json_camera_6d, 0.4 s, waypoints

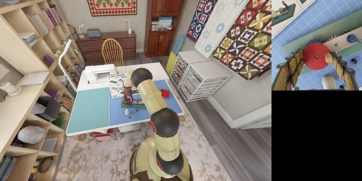R -80 114 1080, 1 63 78, 90 33 -28, 69. Camera 988, 0 -64 -77
{"arm": {"position": [-0.080, 0.114, 1.080], "rotation": [0.429, -0.704, 0.566, 0.903, 0.329, -0.275], "gripper": 0.069}}

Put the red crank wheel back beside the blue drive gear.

{"arm": {"position": [-0.080, 0.115, 1.081], "rotation": [-0.013, -0.779, 0.626, 1.000, -0.014, 0.004], "gripper": 0.059}}
